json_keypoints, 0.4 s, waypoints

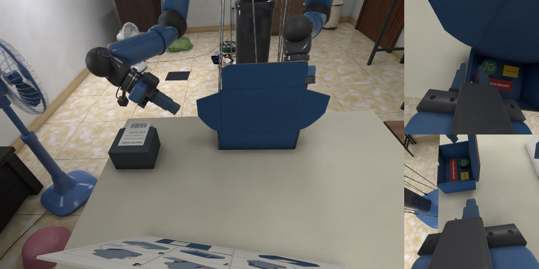R 532 -196 948, -6 77 -64, 99 13 7, 0. L 446 145 905, 51 6 -86, 14 -99 1, 28. Base. Camera 1053 28 1323, -73 -21 -65, -20 98 -8
{"right": {"points": [538.7, -287.4, 1024.5, 521.7, -196.8, 947.0, 541.5, -194.2, 948.3]}, "left": {"points": [384.7, 137.5, 1007.6, 449.3, 121.3, 904.8, 442.6, 169.2, 904.5]}, "base": [0.0, 0.0, 0.000]}

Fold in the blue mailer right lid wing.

{"right": {"points": [580.0, -234.9, 1007.0, 556.9, -145.4, 929.9, 576.7, -142.6, 929.7]}, "left": {"points": [384.4, 138.6, 955.3, 448.9, 122.4, 852.5, 442.2, 170.2, 852.2]}, "base": [0.3, -0.2, 0.000]}
